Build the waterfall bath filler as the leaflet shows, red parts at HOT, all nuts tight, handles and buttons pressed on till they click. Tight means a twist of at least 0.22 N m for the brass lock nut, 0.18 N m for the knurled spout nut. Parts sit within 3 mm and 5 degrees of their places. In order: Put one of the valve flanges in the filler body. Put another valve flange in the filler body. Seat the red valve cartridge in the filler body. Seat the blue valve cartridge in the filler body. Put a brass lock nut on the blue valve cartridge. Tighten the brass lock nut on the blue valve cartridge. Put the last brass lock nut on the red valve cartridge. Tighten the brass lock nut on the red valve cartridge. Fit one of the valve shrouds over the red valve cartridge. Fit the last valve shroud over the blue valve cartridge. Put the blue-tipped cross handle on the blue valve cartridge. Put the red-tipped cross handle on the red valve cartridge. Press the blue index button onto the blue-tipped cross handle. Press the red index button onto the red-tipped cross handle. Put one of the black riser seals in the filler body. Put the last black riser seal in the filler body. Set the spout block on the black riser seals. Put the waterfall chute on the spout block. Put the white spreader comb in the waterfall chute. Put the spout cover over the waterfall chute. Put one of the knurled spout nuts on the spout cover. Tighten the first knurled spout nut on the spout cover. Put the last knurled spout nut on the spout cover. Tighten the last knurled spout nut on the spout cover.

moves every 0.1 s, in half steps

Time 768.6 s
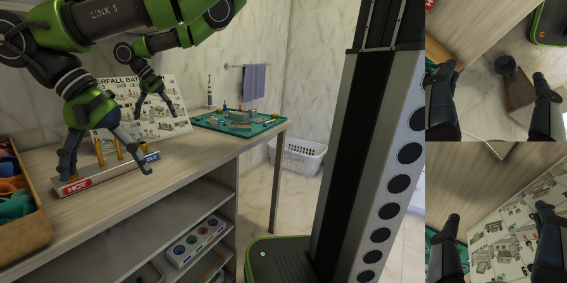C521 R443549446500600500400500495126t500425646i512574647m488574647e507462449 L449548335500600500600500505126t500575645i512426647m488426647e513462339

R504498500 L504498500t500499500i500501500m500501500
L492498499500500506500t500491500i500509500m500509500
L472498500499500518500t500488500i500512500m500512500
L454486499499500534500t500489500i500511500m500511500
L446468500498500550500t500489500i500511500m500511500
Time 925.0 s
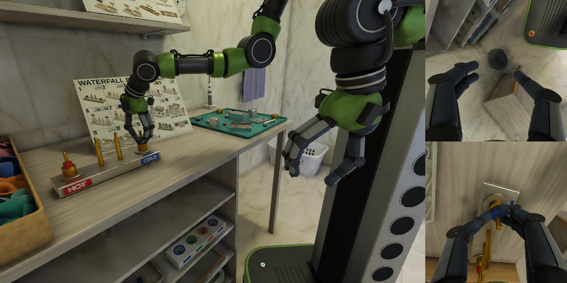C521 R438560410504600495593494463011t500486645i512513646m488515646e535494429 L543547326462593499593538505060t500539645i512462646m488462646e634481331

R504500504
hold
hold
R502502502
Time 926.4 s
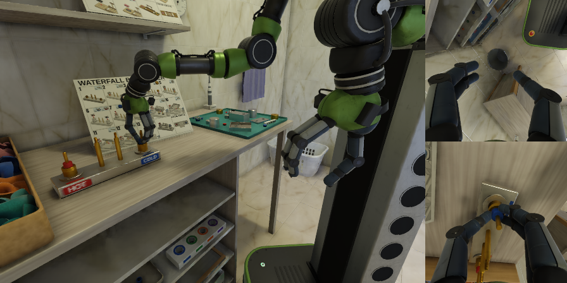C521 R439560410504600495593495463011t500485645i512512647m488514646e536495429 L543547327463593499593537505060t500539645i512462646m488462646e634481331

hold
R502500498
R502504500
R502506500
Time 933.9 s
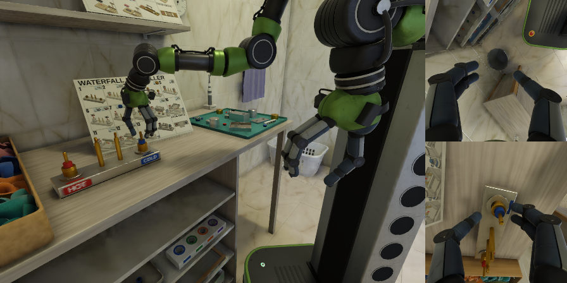C521 R440554413503600495590495456050t500466645i512533646m488533647e537495430 L543547326463593499593538505060t500539645i512462646m488462646e634481331

R586482613502572500500
R597492626502580498500
R602498632502584498500
R606502632502586498500
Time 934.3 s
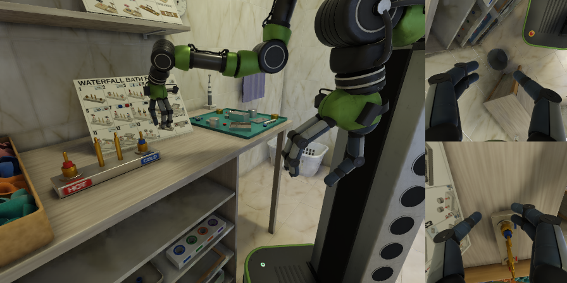C521 R453552433501600494565495424050t500466645i512533646m488533647e549499435 L543547327462593499593538505060t500539645i512462646m488462646e634481331

R611502629502586498500
R613504627502586498500
R615504623502586498500
R619504619502584498500
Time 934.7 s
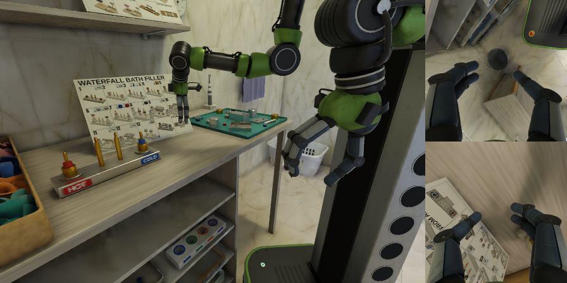C521 R470553453498600494523494403050t500466645i512533646m488533647e561501438 L543547327462593499593538505060t500539645i512462646m488462646e634481331

R624504616502584498500
R626504612502582498500
R630504608502582496500
R632504606502582496500
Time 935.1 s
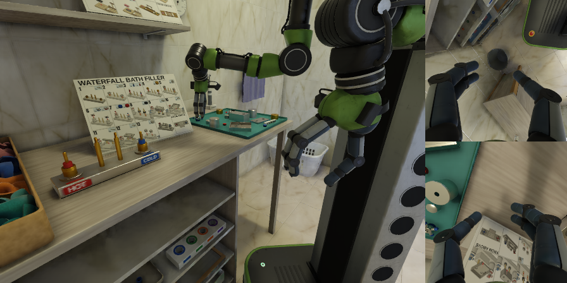C521 R489553472496600495477495403050t500466645i512533646m488533647e571501438 L543547327462593499593538505060t500539645i512462646m488462646e634481331

R635504600500580496500
R637506597500580498500
R639504593500578498500
R644504589502576496500
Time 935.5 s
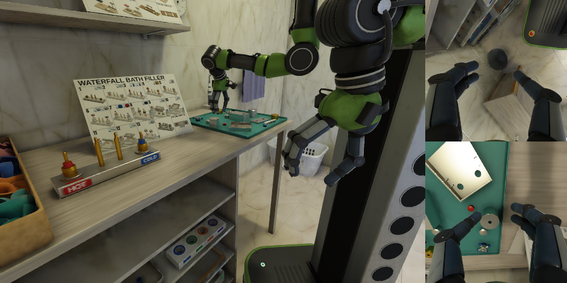C521 R511554489495600496438494422050t500466645i512533646m488533647e577501434 L543547327462593499593538505060t500539645i512462646m488462646e634481331

R646504585500576496500
R648504583500576496500
R648506581500574498500
R651506577500574496500
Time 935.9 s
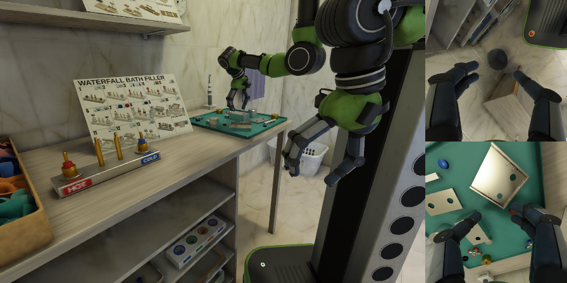C521 R534555503495600498411495454050t500466645i512533646m488533647e577501430 L543547327462593499593538505060t500539645i512462646m488462646e634481331

R651504575500572496500
R651504573500572496500
R653504574500572498500
R653506570500570498500
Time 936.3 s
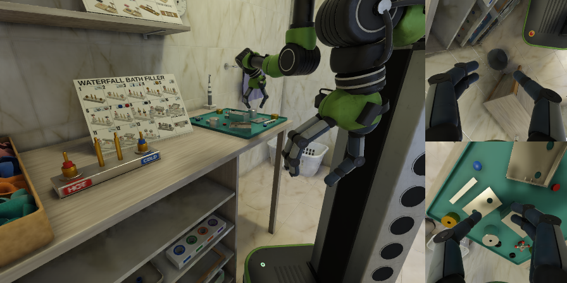C521 R554555514495600499401495487050t500466645i512533646m488533647e572501433 L543547327462593499593538505060t500539645i512462646m488462646e634481331

R649508567500568496500
R640514561500562496500
R618522553500552496500
R591528539500540498500
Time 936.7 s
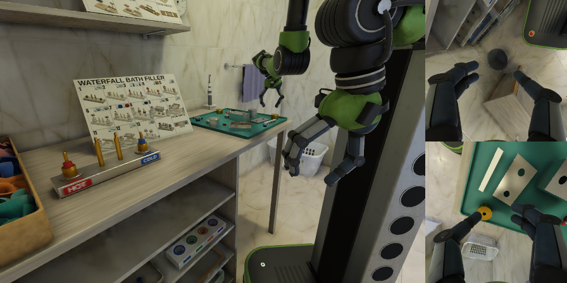C521 R579557526496600501404496527050t500466645i512533646m488533647e569501444 L543547327462593499593538505060t500539645i512462646m488462646e634481331

R556532524500526498500
R527530512
R510522503
R502512500
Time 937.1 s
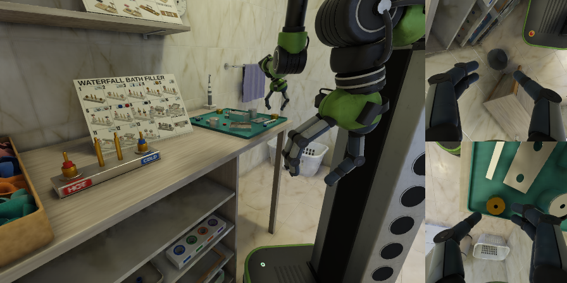C521 R586562529496600501407496538050t500466645i512533646m488533647e570501449 L543547327462593498593538504060t500539645i512462646m488462646e634481331

hold
hold
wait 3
R498500498
R496500498
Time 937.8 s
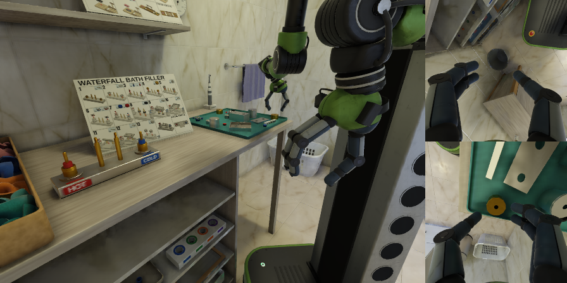C521 R586563529497600501407496538050t500466645i512533646m488533647e570501449 L543547327462593498593538504060t500539645i512462646m488462646e634481331

hold
hold
hold
R500508498
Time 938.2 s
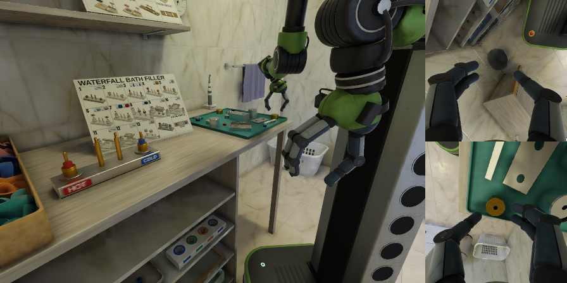C521 R586563529497600501407496538050t500466645i512533646m488533647e570501449 L543547327462593498593538504060t500539645i512462646m488462646e634481331

R500518496
R500532496
R498542496
R498542498
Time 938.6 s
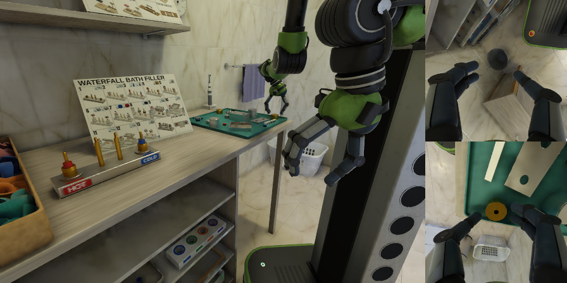C521 R586568528497600501407496538050t500466645i512533646m488533647e570501449 L543547327462593498593538504060t500539645i512462646m488462646e634481331

R498538498
R500526500
R500516500
hold
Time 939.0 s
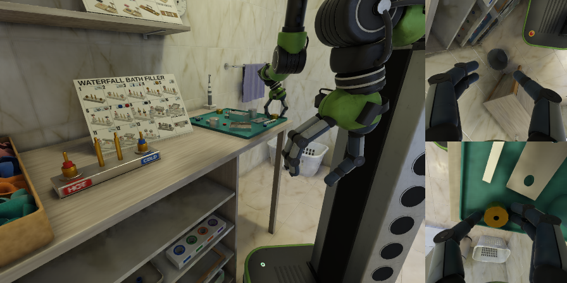C521 R586573529497600501407496538050t500466645i512533646m488533647e570501450 L543547327462593498593538504060t500539645i512462646m488462646e634481331

R500502498
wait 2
Rt500505500i500496500m500495500
hold
Rt500505500i500496500m500495500
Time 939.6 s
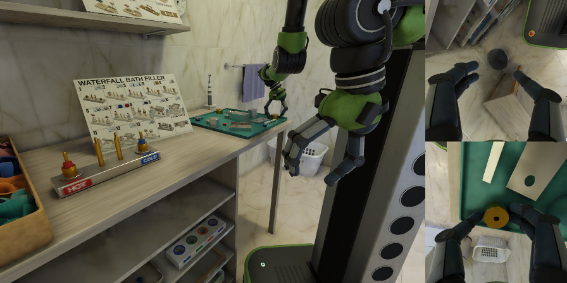C521 R586573529497600501407496538044t500469645i512531646m488530647e570501450 L543547327462593498593538504060t500539645i512462646m488462646e634481331

Rt500505500i500496500m500495500
Rt500505500i500496500m500495500
Rt500502500i500496500m500495500
Rt500499500i500496500m500499500
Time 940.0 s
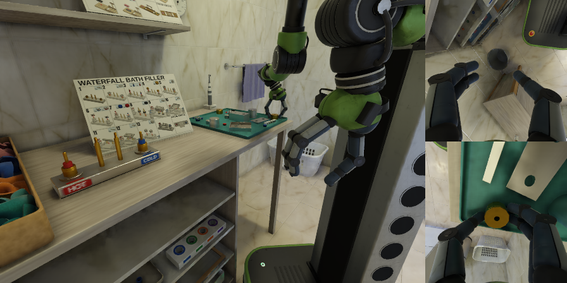C521 R586573529497600501407496538037t500473646i512526646m488526647e570501450 L543547327462593498593538504060t500539645i512462646m488462646e634481331

Ri500496501
Ri500496501
Rt500501500i500500499
Rt500511497i500493498m500491498
Rt500520493i500486495m500484495
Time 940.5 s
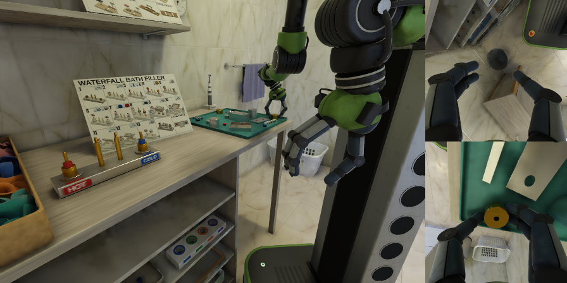C521 R586573529497600501407496538034t500473645i512523646m488525647e570501450 L543547327462593498593538504060t500539645i512462646m488462646e634481331

Rt500519493
Rt500519494i500485495m500484495
R500496498m500483495
R500494498t500519494i500484495
R500490498m500482495
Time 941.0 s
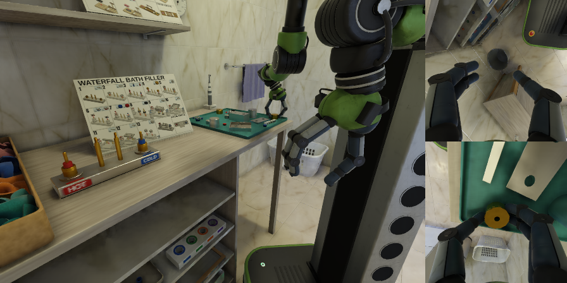C521 R586573528497600501407496538032t500475644i512523646m488525647e570501450 L543547327462593498593538504060t500539645i512462646m488462646e634481331

R500484500t500520493m500482494
R494474498500496500500i500483494
R484464493500492500500t500521493m500481494
R461458481500480500500i500482494
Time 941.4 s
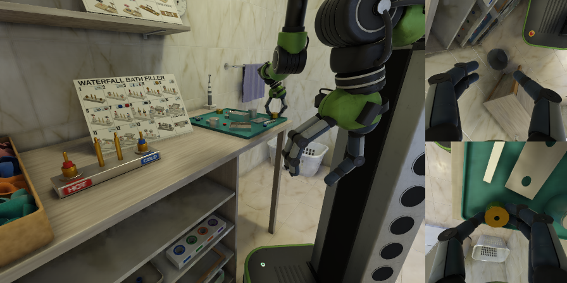C521 R585570528497600501407496537032t500475644i512523646m488524646e570501449 L543547327462593498593538504060t500539645i512462646m488462646e634481331

R430458467500464500500t500523491i500481493m500480493
R397462450500448500500t500525491i500479493m500479493
R374466438500434500500
R359470431500426500500
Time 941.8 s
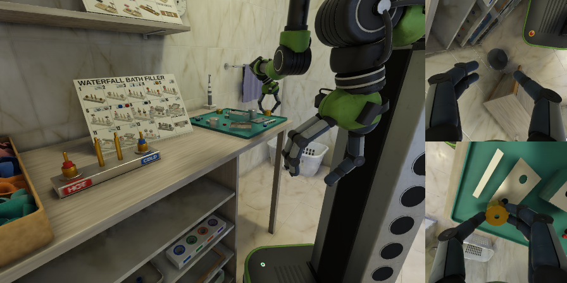C521 R571564522497600500401497512032t500475644i512523646m488524646e570501439 L543547327462593498593538504060t500539645i512462646m488462646e634481331

R353474427500422502500
R351476425500422502500
R351478423500420502500
R351478423500418502500
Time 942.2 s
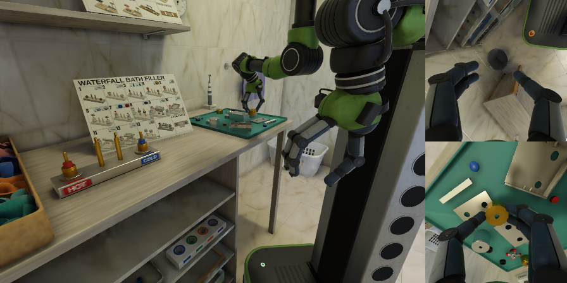C521 R548560510498600499405498470031t500475644i512523646m488524646e575501430 L543547327462593498593538504060t500539645i512462646m488462646e634481331

R353480421500418502500
R354480417498418502500
R354478415498416502500
R356478411498416502500
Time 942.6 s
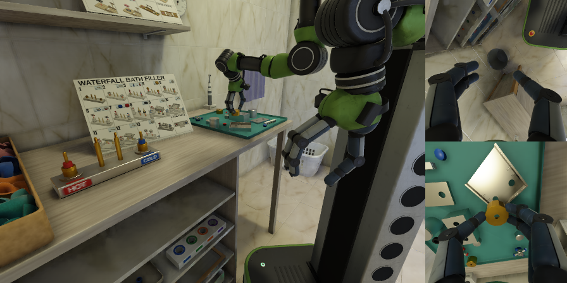C521 R525556496499600498428498431032t500475644i512523646m488524646e579501431 L543547327462593498593538504060t500539645i512462646m488462646e634481331

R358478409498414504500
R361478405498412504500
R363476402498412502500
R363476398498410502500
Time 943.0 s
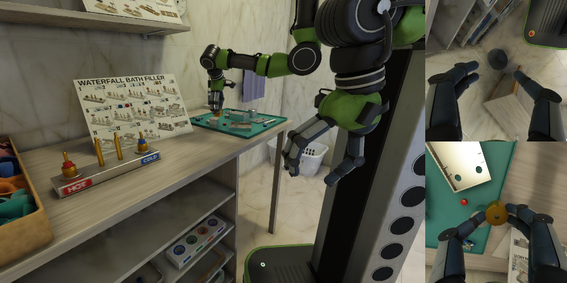C521 R503553481500600497468497405031t500475644i512523646m488524646e578501435 L543547327462593498593538505060t500539645i512462646m488462646e634481331

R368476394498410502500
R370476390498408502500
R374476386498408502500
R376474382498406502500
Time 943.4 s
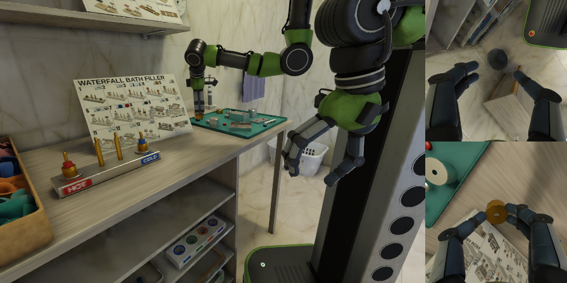C521 R482549464502600497518497402031t500475644i512523646m488524646e570501438 L543547327462593498593538505060t500539645i512462646m488462646e634481331

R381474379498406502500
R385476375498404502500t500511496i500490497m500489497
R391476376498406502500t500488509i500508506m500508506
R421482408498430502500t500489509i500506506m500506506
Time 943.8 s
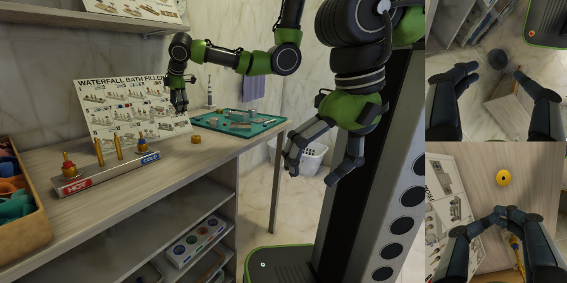C521 R464545444503600498564496424000t500496639i512506642m488506642e559501438 L543547327462593498593538505060t500539645i512462646m488462646e634481331

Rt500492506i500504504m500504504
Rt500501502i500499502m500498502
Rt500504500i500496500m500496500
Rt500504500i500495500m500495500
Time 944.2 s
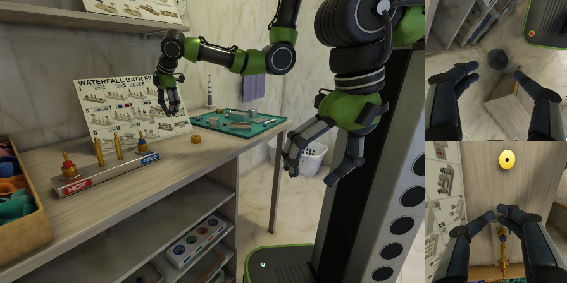C521 R459544437503600498577496436002t500490645i512509647m488509647e555500437 L543547327463593499593538505060t500539645i512462646m488462646e634481331

R502498500500500500500t500500501i500501500m500501500
R508488503t500489500i500512500m500512500
R516474505500502500500t500480500i500521500m500521500
R539488517500506500500t500477500i500523500m500523500
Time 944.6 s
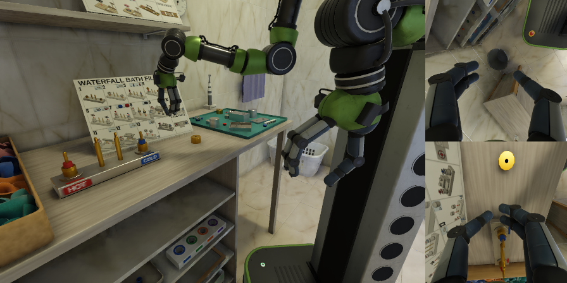C521 R459543438503600498577496436018t500482646i512516646m488517647e556500437 L543547327463593499593538505060t500539645i512462646m488462646e634481331

R566520531500512500500t500484500
R589560543500514500500
R599584547500516502500
R589590541500514502500
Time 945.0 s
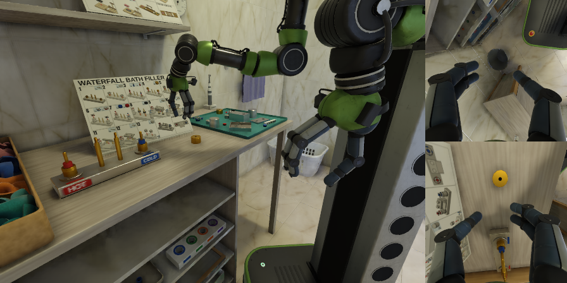C521 R471549444503600497572496431049t500466646i512532647m488532647e568501438 L543547327463593499593538505060t500539645i512462646m488462646e634481331

R570586533500512500500
R545572519
R523556510500504500500
R510536503
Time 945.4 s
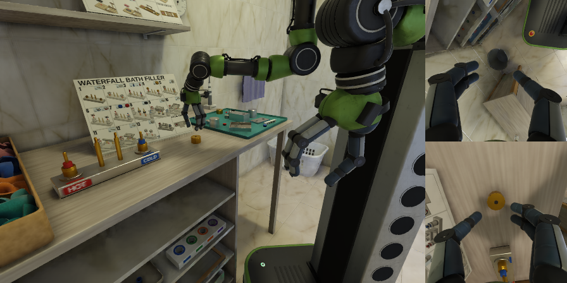C521 R480562448503600497568496427050t500466646i512533647m488533647e576501438 L543547327462593499593538505060t500539645i512462646m488462646e634481331

R504520502
hold
R502504500
hold
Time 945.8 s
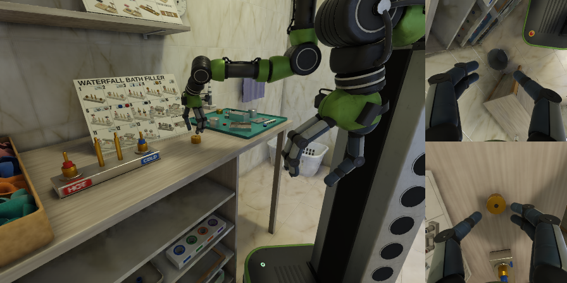C521 R480564448503600497568496427050t500466646i512533647m488533647e577501438 L543547327462593499593538505060t500539645i512462646m488462646e634481331

hold
hold
R502508502
R506518502
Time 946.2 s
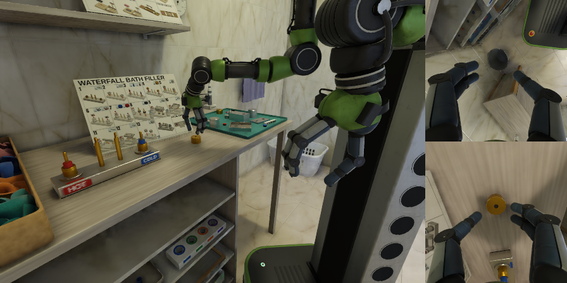C521 R480565448503600497568496427050t500466646i512533647m488533647e577501438 L543547327462593499593538505060t500539645i512462646m488462646e634481331

R506534502
R506542502
R504544502502500500500
R502538500
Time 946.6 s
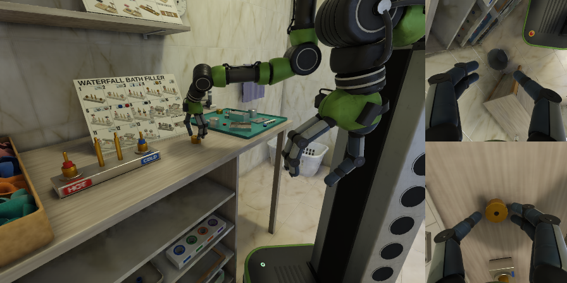C521 R481571449503600497568496427050t500466646i512533647m488533647e577501438 L543547327462593499593538505060t500539645i512462646m488462646e634481331

R500528500
R500516500
R500508500
hold
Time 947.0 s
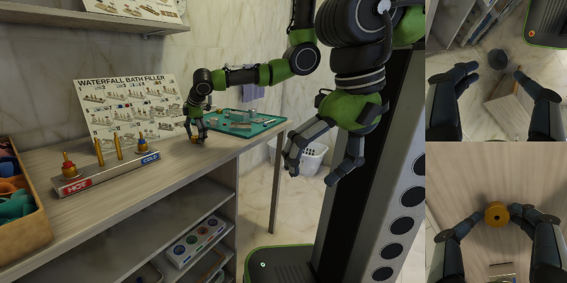C521 R481574449503600498568497427050t500466646i512533647m488533647e576501438 L543547327462593499593538505060t500539645i512462646m488462646e634481331

hold
hold
Rt500505500i500496500m500496500
Ri500495500m500495500
Rt500506500i500495500m500495500
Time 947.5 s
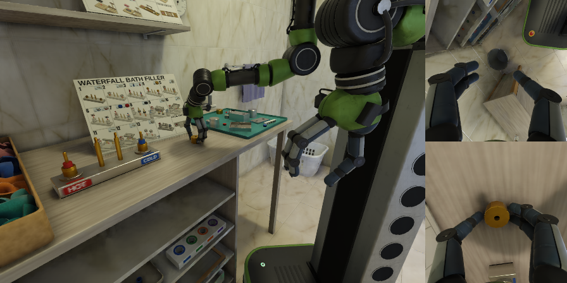C521 R481574449503600498568497427042t500470646i512529647m488529647e576501438 L543547327462593499593538505060t500539645i512462646m488462646e634481331

Rt500506500i500495500m500495500
Rt500506500i500495500m500495500
Rt500501500i500495500m500495500
Rt500502500i500499500m500499500
Rt500511496i500492498m500493498
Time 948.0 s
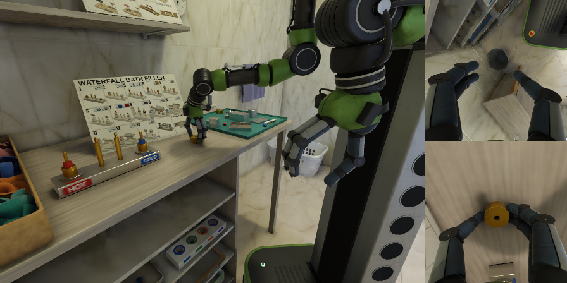C521 R481574449503600498568497427036t500473646i512526647m488526647e576501438 L543547327462593499593538505060t500539645i512462646m488462646e634481331

Rt500522491i500485495m500486495
Rt500528488i500479493m500479493
Ri500479493m500479493
Rt500525490
hold
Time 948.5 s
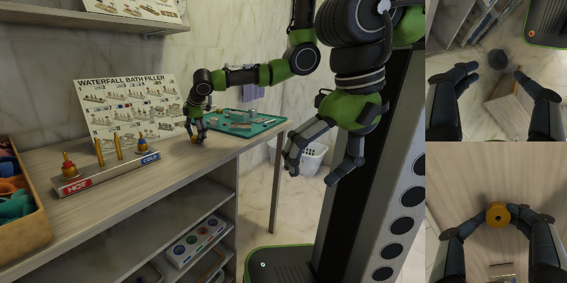C521 R481575449503600498568497427032t500476644i512526647m488525646e576501438 L543547327462593499593538505060t500539645i512462646m488462646e634481331

hold
R500496500
R500492500
R502486500
R500480498
R494470494500496500500
